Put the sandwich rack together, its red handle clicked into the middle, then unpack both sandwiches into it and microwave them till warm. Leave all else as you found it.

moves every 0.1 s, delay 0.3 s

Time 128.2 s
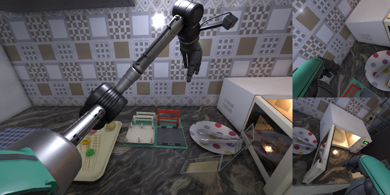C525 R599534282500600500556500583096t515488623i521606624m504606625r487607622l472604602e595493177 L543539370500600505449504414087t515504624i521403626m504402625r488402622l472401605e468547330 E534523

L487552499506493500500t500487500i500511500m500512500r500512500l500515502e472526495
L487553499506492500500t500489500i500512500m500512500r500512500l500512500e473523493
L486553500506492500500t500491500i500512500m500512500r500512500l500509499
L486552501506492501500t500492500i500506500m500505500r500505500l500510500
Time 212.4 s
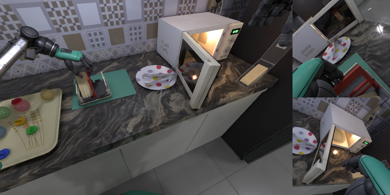C546 R566526321500600500515500599096t515488623i521606624m504606625r487607622l472604602e608486224 L424589371515599504405515474023t515472624i521434626m504435625r487434622l472432609e394557285 E508543

Li500498500m500505500r500506500l500505500
Lt500497500m500500499r500506500l500505500
Lt500497500m500499499r500506500l500505500
Lt500497501m500499500r500501499l500505500
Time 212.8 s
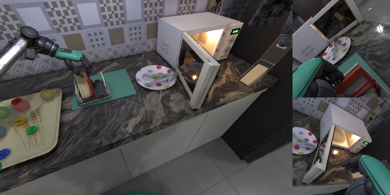C546 R566526321500600500515500599096t515488623i521606624m504606625r487607622l472604602e608486224 L424589371515599504405515474014t515467624i521436625m504440626r487442622l473439609e394557285 E508543

Lt500497501l500504500
Lt500496500l500503500
Lt500494500
Lt500497499i500503500m500501500r500499500l500496500
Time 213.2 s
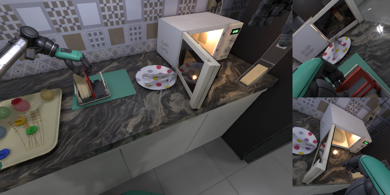C546 R566526321500600500515500599096t515488623i521606624m504606625r487607622l472604602e608486224 L424589371515599504405515474012t515464625i521435626m504440625r487446622l472445609e394557285 E508543

Lt501487495i500509498m500505498r500501500l500496500
Lt503475488i499515495m501509496r501503499
Lt504467482i499518493m501510496r501504498
Lt504469483m501510496r501505498
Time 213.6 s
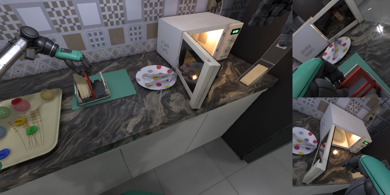C546 R566526321500600500515500599096t515488623i521606624m504606625r487607622l472604602e608486224 L424589371515599504405515474006t515459624i521437626m504441625r487445621l472445609e394557285 E508543

hold
Lm500510495r500504498
Li500517493
hold
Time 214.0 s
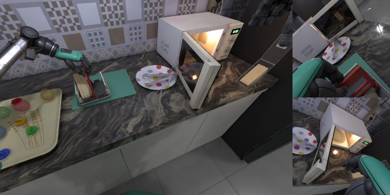C546 R566526321500600500515500599096t515488623i521606624m504606625r487607622l472604602e608486224 L424589371515599504405515474000t516455623i520440625m504443625r488446621l472443609e394557285 E508543

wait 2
L500498500
L500493500
L500486500
L500481500t502471484r501503499
L500480499
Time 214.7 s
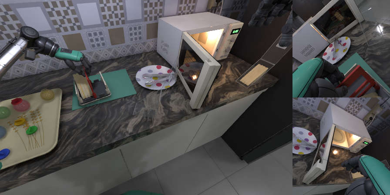C546 R566526321500600500515500599096t515488623i521606624m504606625r487607622l472604602e608486224 L424589371515599504405515474000t517455623i522440625m504443625r487446621l472443609e394557285 E508543

L501485499
L500493499
hold
hold
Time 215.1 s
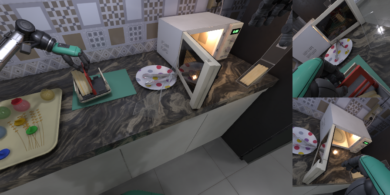C546 R566526321500600500515500599096t515488623i521606624m504606625r487607622l472604602e608486224 L424583372515599504405515474000t517455623i522440625m504444625r488446621l472443609e394555286 E508543

hold
hold
hold
hold
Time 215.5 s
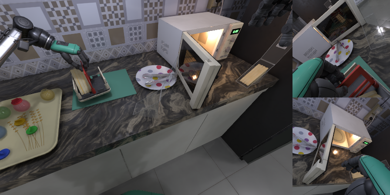C546 R566526321500600500515500599096t515488623i521606624m504606625r487607622l472604602e608486224 L424582371515599504405515474000t517455623i522440625m504444625r488447621l472443609e394555286 E508543

hold
hold
hold
hold
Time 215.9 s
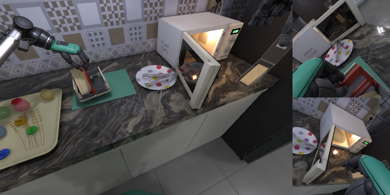C546 R566526321500600500515500599096t515488623i521606624m504606625r487607622l472604602e608486224 L424582372515599504405515474000t517455623i522440625m504444625r488447621l472443609e394555286 E508543

L509491498500498500500
L517483497500496500500
L523477495500495500500t501471484
L527473494500493500500
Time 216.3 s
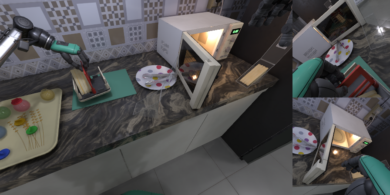C546 R566526321500600500515500599096t515488623i521606624m504606625r487607622l472604602e608486224 L424582372515599504405515474000t517455623i522440625m504444625r488447621l472443609e394555286 E508543

L529472494500493500500e496493497
L529472494500493500500e498492500
L529472495500493500500e500493502
L529473495500493500500
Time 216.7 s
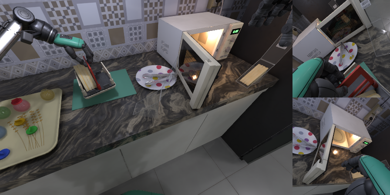C546 R566526321500600500515500599096t515488623i521606624m504606625r487607622l472604602e608486224 L433573370514599505407515467000t517455623i522440625m504444625r488447621l472443609e393554284 E508543

L529472495500493500500
L529471494500492499500
L530472494500493499500
L529472494500493500500
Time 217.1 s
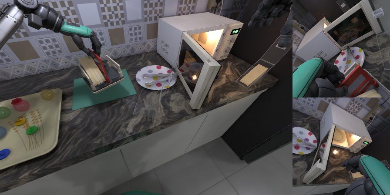C546 R566526321500600500515500599096t515488623i521606624m504606625r487607622l472604602e608486224 L446562368513599506411514457000t517455623i522440625m504444625r488447621l472443609e393551285 E508543

L529472495500493500500
L529472495500493500500
L529472494500493500500
L529472494500493501500
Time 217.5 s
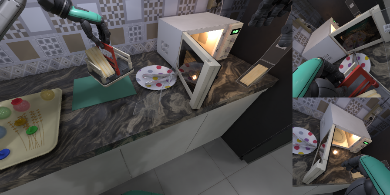C546 R566526321500600500515500599096t515488623i521606624m504606625r487607622l472604602e608486224 L458551366513599507416515447000t517455623i522440625m504444625r488447621l472443609e396548289 E508543

L529472494500493501500
L529472494500492500500
L529472494500492500500
L529473495500493500500t500471483i498518492m501510495e520481512
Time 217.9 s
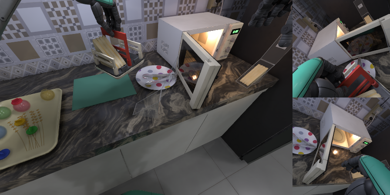C546 R566526321500600500515500599096t515488623i521606624m504606625r487607622l472604602e608486224 L471539364511599508422514438000t517455623i522440625m504444625r488447621l472443609e402544295 E508543

L529473495500493500500e521479511
L528473494501493501500
L524476495501494501500
L519481496500495500500
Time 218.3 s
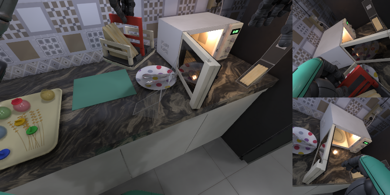C546 R566526321500600500515500599096t515488623i521606624m504606625r487607622l472604602e608486224 L483528362510599509430514430000t516455623i521440625m504444625r488447621l472443609e410537301 E508543

L511490497
hold
L499498500
Lt500472484r500501500
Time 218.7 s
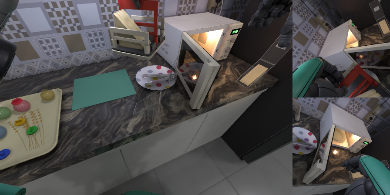C546 R566526321500600500515500599096t515488623i521606624m504606625r487607622l472604602e607486224 L494519361508599510437513424000t516455623i520440625m504444625r488447621l472443609e419529305 E508543

hold
L500498499
Lr500503499
L499498499 B500499501
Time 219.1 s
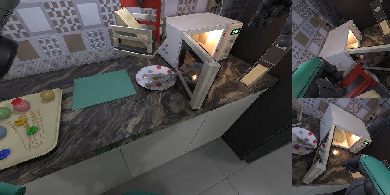C546 R566526321500600500515500599096t515488623i521606624m504606625r487607622l472604602e608486224 L495518361509599510437513423000t516455623i520440625m504444625r488447621l472443609e420529305 E508543

L498499499 B501498501
Lr500501500 B501497501
L499498499 B501497502
L499498499500501500500 B501496503
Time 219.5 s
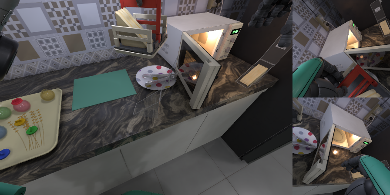C546 R566526321500600500515500599096t515488623i521606624m504606625r487607622l472604602e608486224 L495518361509599510437513423000t516455623i519440625m504444625r488447621l472443609e420529305 E508543

L497498498 B502495502
L497499499 B502495502
L498499499 B502495503
L497499499500501500500 B502494504
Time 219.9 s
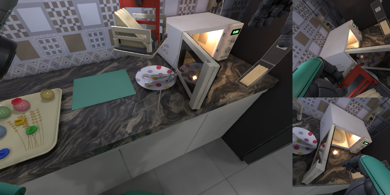C546 R566526321500600500515500599096t515488623i521606624m504606625r487607622l472604602e608486224 L494518360509599510437514424000t516455623i519440625m504444625r487447621l472443609e419529305 E508543

L496498498 B502493504
L497498498 B502492504
L497498497500501501500 B502492504
L496498498 B503491505
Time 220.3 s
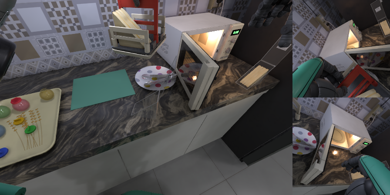C546 R566526321500600500515500599096t515488623i521606624m504606625r487607622l472604602e608486224 L493518360509599510436514424000t516455623i519440625m504444625r487447621l472443609e419529304 E508543

L495498498500501500500 B503491505
L494499499 B503490505
L495499498500501500500 B503490506
L495498497500502500500 B503489506
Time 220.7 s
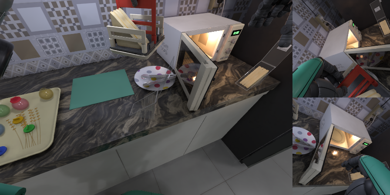C545 R566526321500600500515500599096t515488623i521606624m504606625r487607622l472604602e608486224 L491518360508599510435513425000t516455623i519440625m504444625r487447621l472443609e417529304 E508543

L495498498t499472485r500501499 B503489506
L494498498500501500500 B504488506
L494498498500501500500 B504488507
L493499499500502500500i501517493r501503499 B504488507
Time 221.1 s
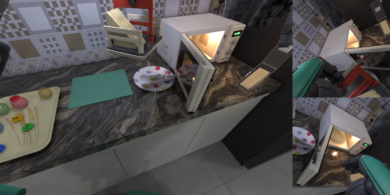C546 R566526321500600500515500599096t515488623i521606624m504606625r487607622l472604602e608486224 L489518359509599510434513426000t516455623i519440625m504444625r487447621l472443609e416530303 E508543

L493499498 B504487507
L493498497500501500500 B505486507
L494498497500501500500 B505486508
L494498498500502500500 B504486508
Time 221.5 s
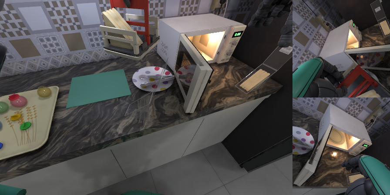C546 R566526321500600500515500599096t515488623i521606624m504606625r487607622l472604602e607486224 L486518358509599510432513428000t515455623i520440625m504444625r487447621l472443609e414531302 E508543

L492499499 B504486508
L492498498500502500500 B505485508
L492498497500502500500 B505485508
L492498498 B505485508
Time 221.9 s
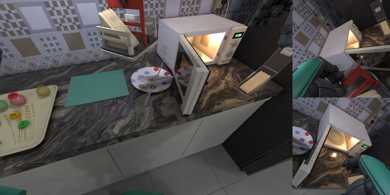C546 R566526321500600500515500599096t515488623i521606624m504606625r487607622l472604602e607486224 L483518358510599509431513429000t516456623i522440625m504444625r488446621l472443609e412532301 E508543

L492498498500502500500 B505484509
L492499498 B505484509
L492499498500502501500 B505484509
L492498498 B505484509
